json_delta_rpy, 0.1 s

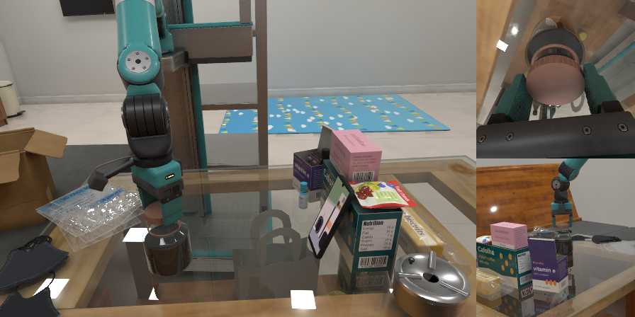R 768 54 135, 0 0 -100, -67 -75 1, 65. Camera 1289 256 477, -91 -9 -41, -7 100 -5

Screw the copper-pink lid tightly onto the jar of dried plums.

{"arm": {"position": {"x": -0.1, "y": -0.1, "z": -4.5}, "grip": 0.58}}
